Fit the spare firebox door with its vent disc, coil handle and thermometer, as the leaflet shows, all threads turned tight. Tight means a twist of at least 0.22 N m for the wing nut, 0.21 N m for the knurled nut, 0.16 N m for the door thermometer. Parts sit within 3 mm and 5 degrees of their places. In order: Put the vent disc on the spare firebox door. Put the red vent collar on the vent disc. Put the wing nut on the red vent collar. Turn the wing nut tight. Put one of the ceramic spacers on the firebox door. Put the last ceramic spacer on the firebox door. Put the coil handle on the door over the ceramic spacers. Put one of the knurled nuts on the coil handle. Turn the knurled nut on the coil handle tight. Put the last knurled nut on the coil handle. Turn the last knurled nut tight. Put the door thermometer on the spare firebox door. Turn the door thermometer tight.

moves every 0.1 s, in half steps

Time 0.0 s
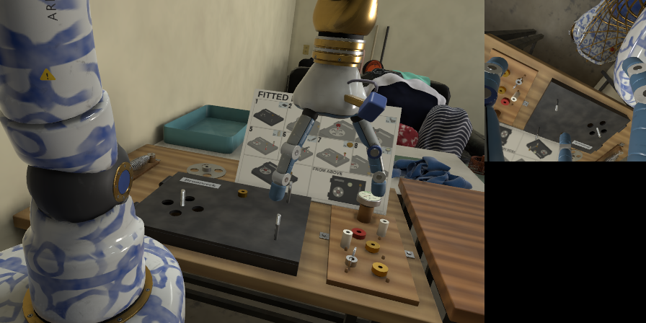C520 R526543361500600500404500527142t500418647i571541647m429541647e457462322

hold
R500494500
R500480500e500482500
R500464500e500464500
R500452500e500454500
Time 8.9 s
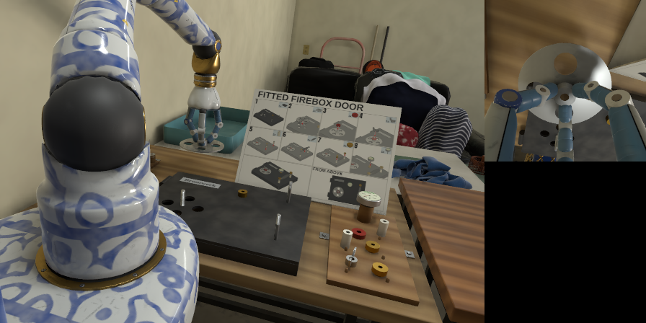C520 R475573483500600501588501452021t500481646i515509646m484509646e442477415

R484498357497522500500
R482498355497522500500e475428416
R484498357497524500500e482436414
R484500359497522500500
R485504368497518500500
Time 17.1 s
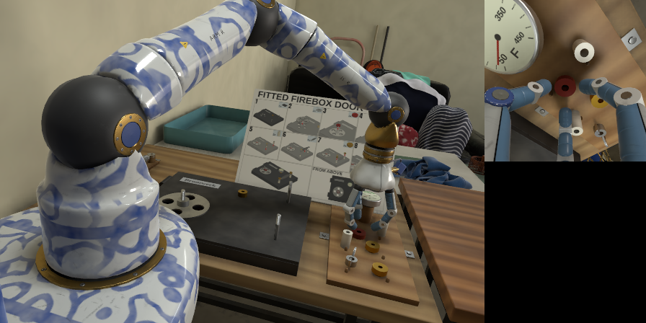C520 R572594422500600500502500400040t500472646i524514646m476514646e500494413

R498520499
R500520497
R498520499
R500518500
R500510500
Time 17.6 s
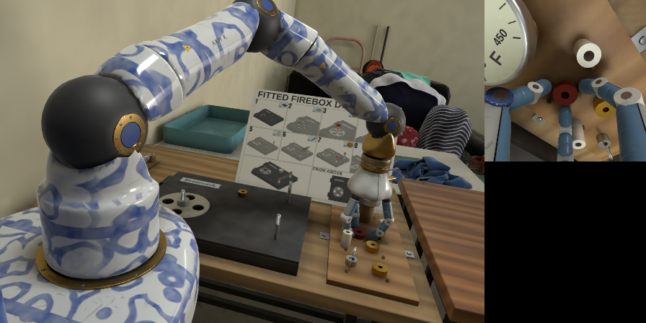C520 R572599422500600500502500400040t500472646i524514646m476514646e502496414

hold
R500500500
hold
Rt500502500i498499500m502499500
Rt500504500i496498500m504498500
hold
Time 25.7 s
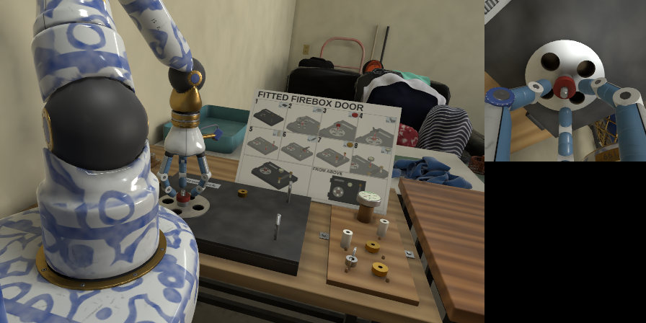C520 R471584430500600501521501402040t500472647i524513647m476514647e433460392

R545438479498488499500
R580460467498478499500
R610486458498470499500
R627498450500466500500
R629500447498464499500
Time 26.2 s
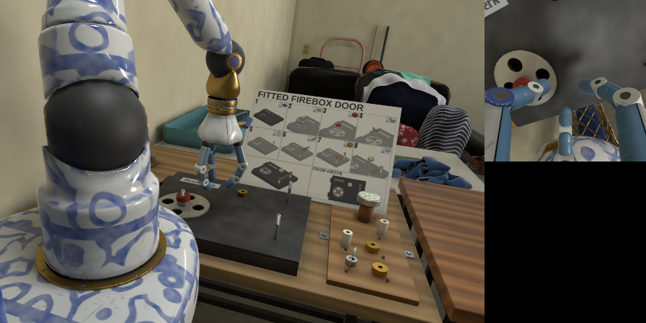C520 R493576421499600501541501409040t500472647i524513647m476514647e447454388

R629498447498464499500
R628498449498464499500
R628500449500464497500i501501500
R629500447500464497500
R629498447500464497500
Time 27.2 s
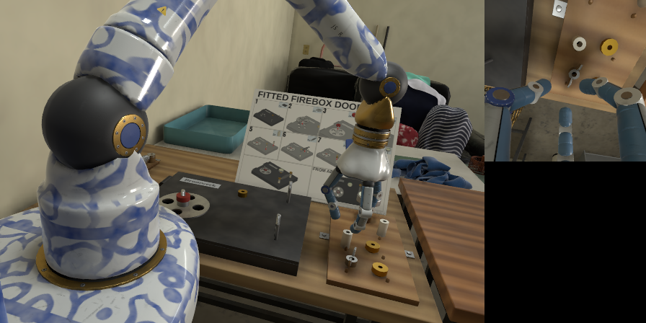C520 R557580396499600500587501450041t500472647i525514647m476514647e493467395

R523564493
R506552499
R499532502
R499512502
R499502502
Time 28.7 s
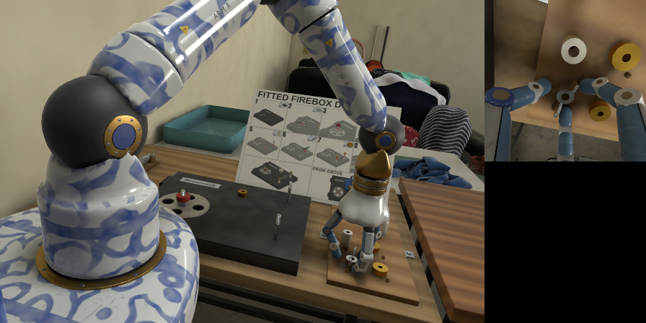C520 R560599395500600500588500452041t500472647i525514647m476514647e504477398

hold
hold
Rt500505500i496498500m505497500
hold
Rt500505500i496498500m505497500
Rt500505500i496497500m505497500
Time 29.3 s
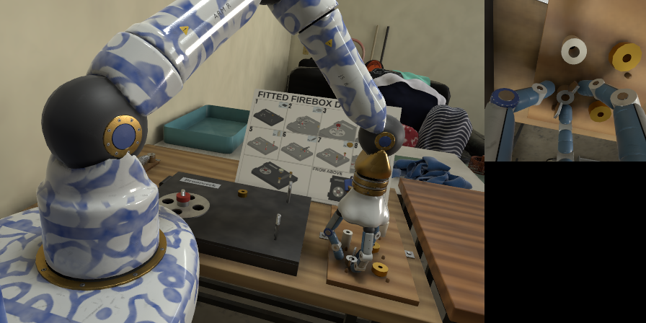C520 R560599395500600500588500452031t500477647i521512647m481512647e504477398

Rt500505500i496497500m505497500
Rt500505500i496497500m505497500
Rt500505500i495498500m505497499
Rt500505500i495498500m506496499
Rt500500499i495497500m501499500
Rt500503499i499499499m502498499
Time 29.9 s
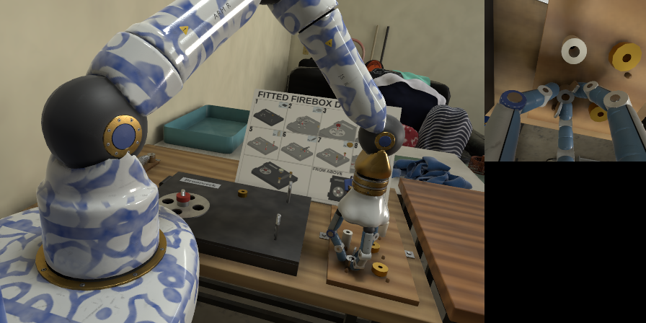C520 R560599395500600500588500452019t500482648i515509648m486509648e504477398

Rt500508497i493495496m508494495
Rt500513495i488493493m514491492
R500486500t500511495m513492493
R500462500
R497436500500498500500i488492493
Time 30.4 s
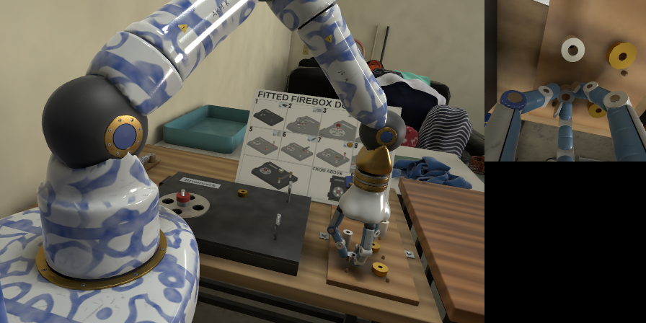C520 R560596395500600500588500452016t500484647i514509647m487508647e502475397

R496418499500496500500t500511495m513492493
R485418506499482502500t500512494i486490492m515492492
R465428515499460502500t500513493i485490491m516491490
R440446527499434502500t500514493i484489490m517490490
R421468535499412502500
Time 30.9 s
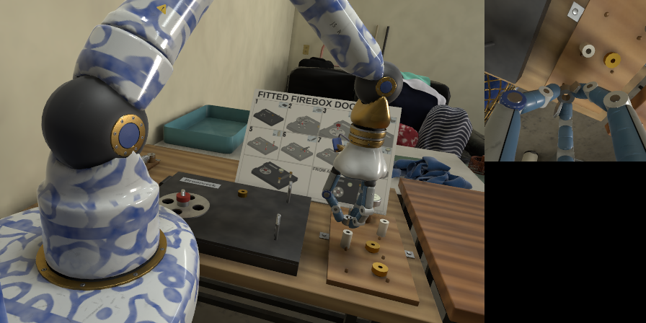C520 R553577398500600500598500479016t500485646i514509646m488508647e490462391

R410486539499400502500
R408496542500396500500
R405500542500394500500
R406500540499394502500
R408500542499396502500
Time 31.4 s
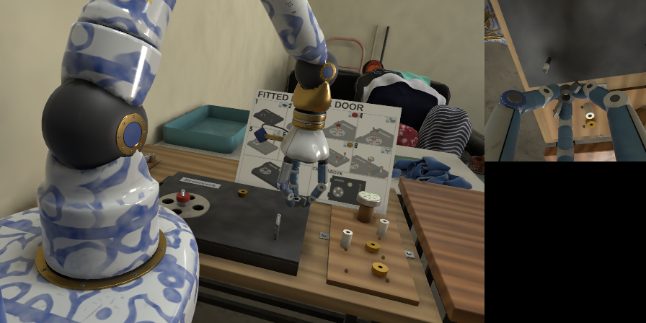C520 R528575408501600500574499567015t500485646i514509646m488508647e478453382

R408500542499396502500
R406500540499394502500
R409498540500396500500
R408498542502396501500
R406500540499394502500
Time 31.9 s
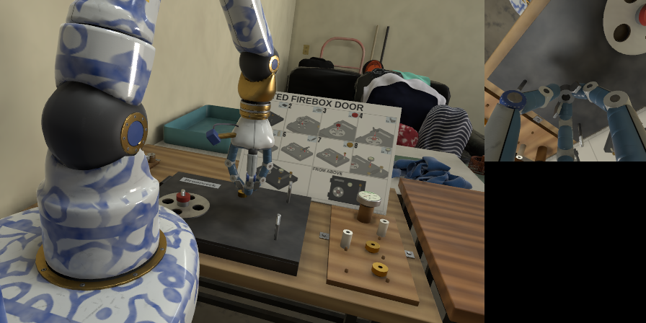C520 R504575419501600500487500599015t500485646i514509646m488508647e471450378

R406500540499394502500
R406500540499396502500
R409502540502404501500i485488490m517491490
R409506540502414501500
R421512535499438502500e480508525
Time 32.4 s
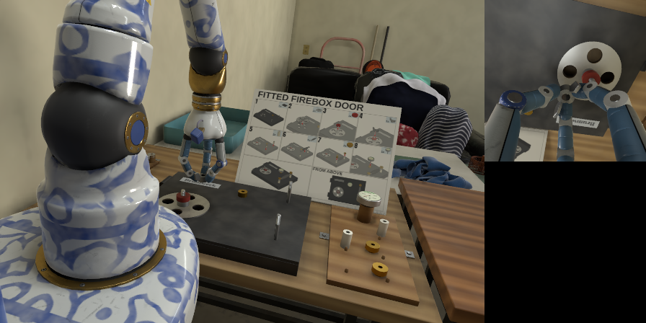C520 R479576430501600500414500551015t500484647i515509646m488508646e466450379

R442516525499470502500
R463516517
R484508508502500501500
R495502503
hold
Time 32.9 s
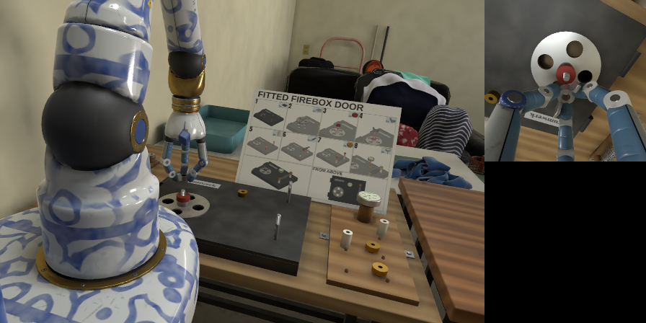C520 R470579433500600500408500539015t500484647i515509646m488508646e463451384

hold
hold
R502508488500496500500
R502516481500494500500
R501516486
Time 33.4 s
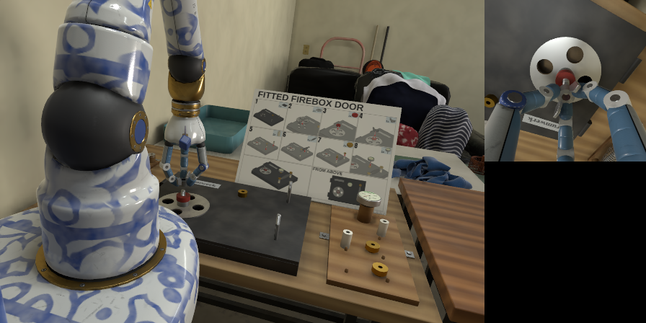C520 R470581432500600500407500537015t500484647i515509646m488508646e464452384

R499514494
R500510500
R500508500
R500506500
R500506500
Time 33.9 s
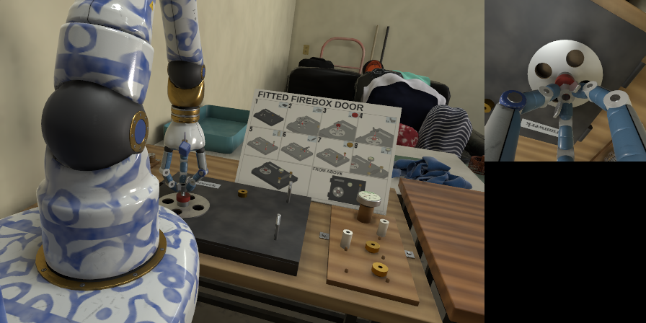C520 R470584431500600500407500537015t500484647i515509646m488508646e464453386

R500506500
R501506498
R501506498
R500506500
R500504500
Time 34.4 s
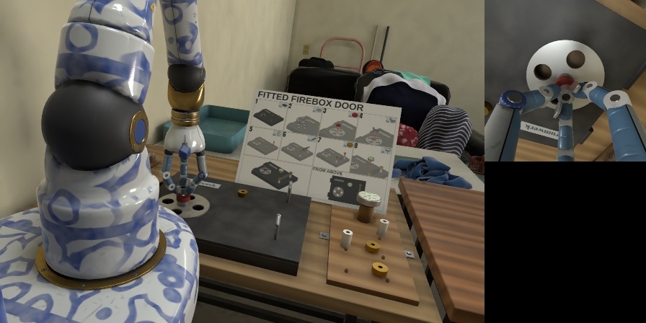C520 R470586431500600500407500537015t500484646i515509646m488508647e464453388

hold
hold
hold
R501498498500520500500
R501498498500546500500
R500500497500574500500
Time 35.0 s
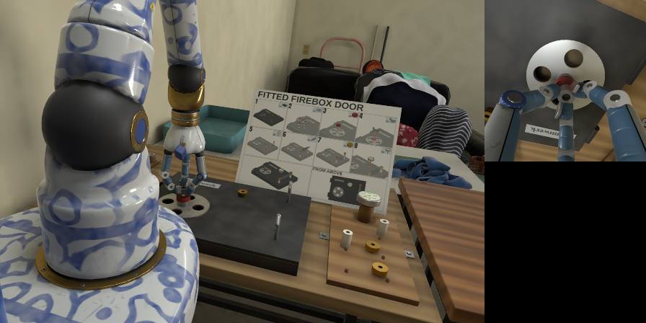C520 R470586431500600500414500550016t500485646i515508646m488509647e463454388

R500500497502596501500t500513494i483490490m515489491
R500500497502606501500
R500500497500610500500
R500500497499608502500
R500500497500608500500
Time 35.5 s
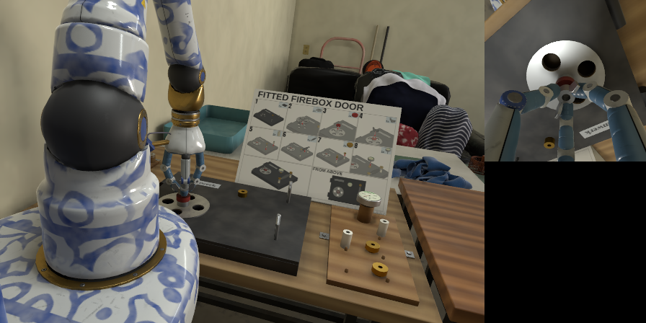C520 R471586431500600500490500599016t500485647i515508646m488509647e458454389

R498500496500606500500
R498500496500606500500e469504503
R498500496500606500500
R498500496500608500500
R498500496502608501500
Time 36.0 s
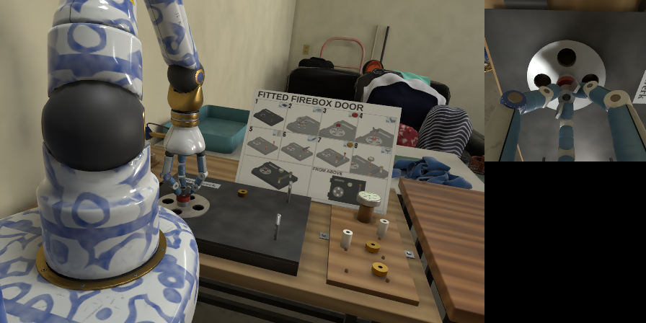C520 R470586430500600500570500572016t500485646i515509646m488509647e450455390

R497500498502604501500
R497500498499584502500t501512494i482490490m514488490
R498500499499560502500
R498500499500534500500
hold
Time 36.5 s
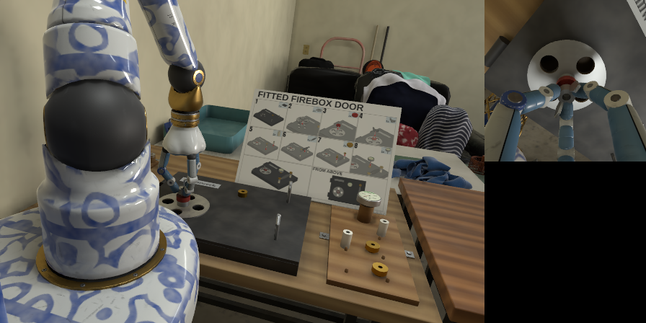C520 R470586430500600500600500504015t500485646i515509646m489508646e445456391

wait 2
Rt500506497i491495496m507494496
Rt500501500i499500500m501500500
Rt500499500i501500500m499500500
Rt500499500i501500500m499500500
Rt500498499i501500499m498500499
Rt500497499i502501499m497501499
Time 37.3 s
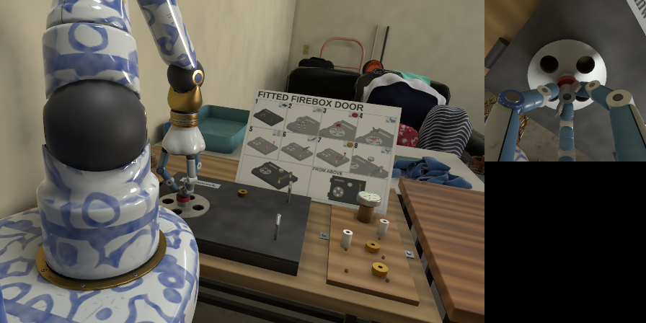C520 R470586430500600500600500502021t500482646i518511647m487510646e445456391

Rt500492500i507504500m490504500
R500498500t500487501i514507500m483507500
Rt500486500i513507500m485507500
Rt500491500i507504500m491504500
Ri501501500m497502500
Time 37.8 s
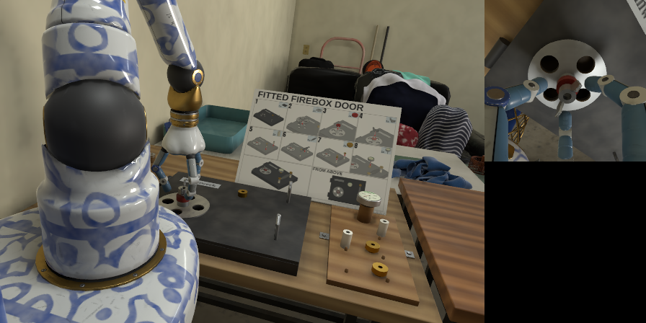C520 R470586430500600500600500502053t500466647i530517647m470517646e445456391

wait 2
R503500500
R503498500
R504496501
R507494501e494500501
R509494502
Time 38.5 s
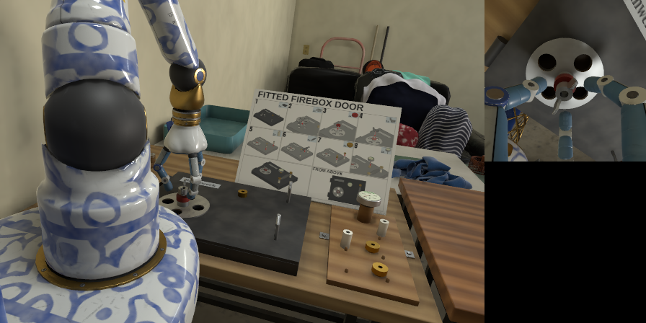C520 R471585430500600500600500502053t500466647i530517647m470517646e445456390

R509494502
R510494500
R511494506500498500500
R509494515500496500500
R514496524500494500500
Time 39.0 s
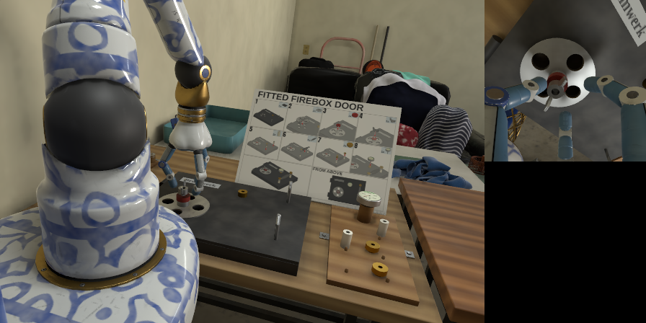C520 R474583432500600500600500504053t500466647i530517647m470517646e446456391

R520500529500490500500
R528500525500488500500
R536500516500488500500
R538500500500488500500
R537500486501488498500
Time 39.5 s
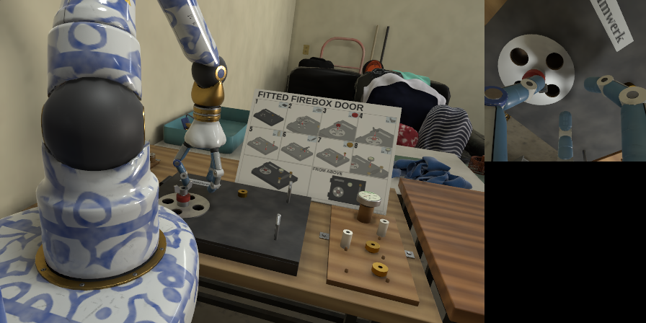C520 R481583437499600500599501514055t500463647i530517647m470517646e449458395

R524500473501488498500t500503499
R510500465500488500500t500504499
R495500465500488500500
R481500469500488500500
R469500478498486499500
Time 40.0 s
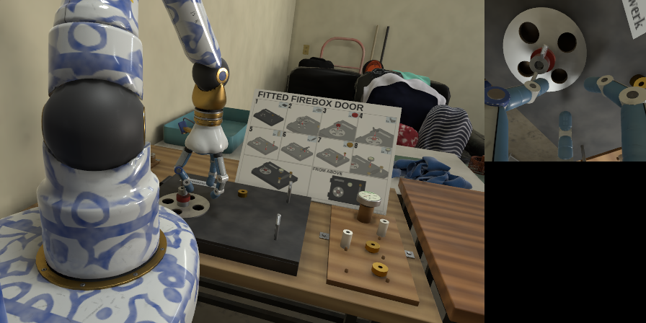C520 R482583428500600500597500525051t500469646i530517647m470517646e452455391

R461500492498486499500
R460502509500488500500t500497501
R464502523500488500500t500496501
R475500534500488500500t500495501
R488500541500488500500t500495501
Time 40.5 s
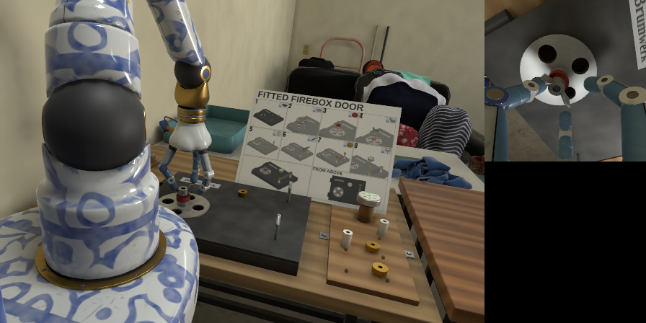C520 R474584432500600500594500535052t500466646i530517647m470517646e448455390

R505500542500488500500
R520500539502488501500
R530500526502488501500t500501500
R536498513500488500500t500503499
R535500497500488500500t500504499
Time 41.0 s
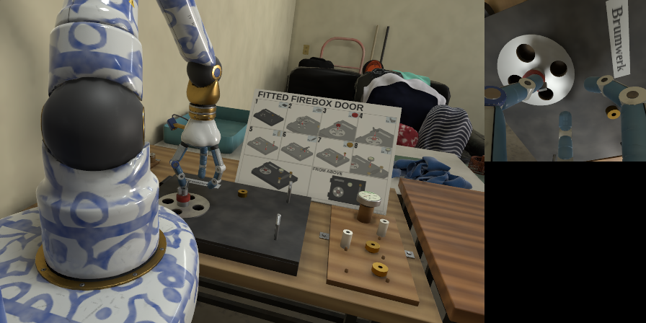C520 R478584440500600500589500546056t500461647i530517647m470517646e451458396

R532500482500488500500t500506499
R524500470500488500500t500506499
R509500463500488500500
R493500464501488498500
R477500468500488500500
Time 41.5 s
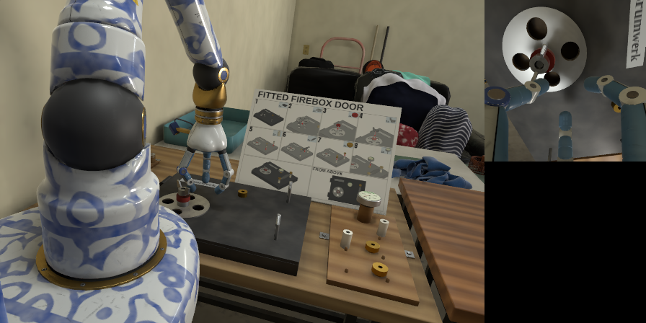C520 R482584432500600501583500556051t500469646i530517647m470517646e455456392

R465502480500486500500
R459502493498486499500t500497501
R460500509498488499500t500496501
R464500523500488500500t500495501
R477500535500488500500t500496501
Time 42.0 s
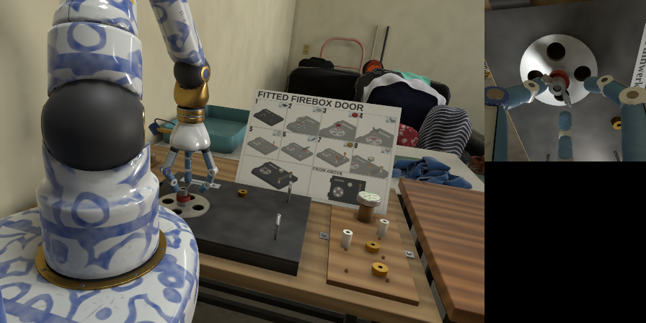C520 R472584433500600500576500565053t500466646i530517647m470517646e451455390

R489500542500488500500t500497501
R505500542500488500500
R520500536502488501500
R530500524502488501500
R537500509500490500500t500504499
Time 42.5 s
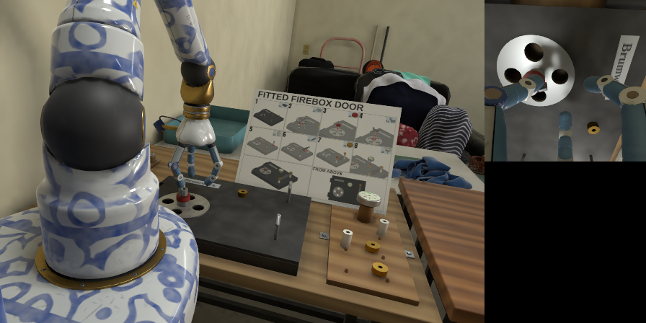C520 R476584442500600500568500573056t500461648i530517647m470517646e452458396

R535500495500488500500
R532500479500488500500t500505499
R521500468501488498500t500504499
R504500463501488498500t500503499
R489500463500486500500
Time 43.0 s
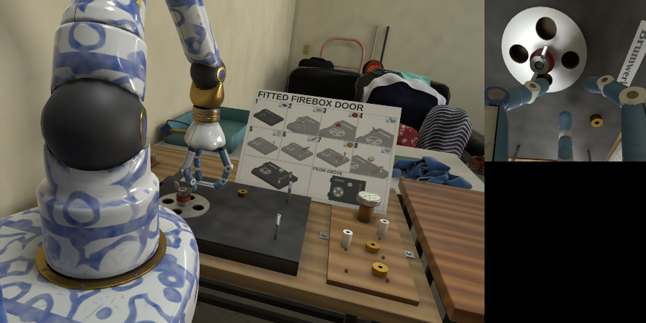C520 R480584436500600500560500580050t500469645i530517647m470517646e456456393

R475502467500486500500t500498500
R464502481500488500500t500496501
R457500496500488500500
R460500512499488502500t500495501
R466500524499488502500t500496501
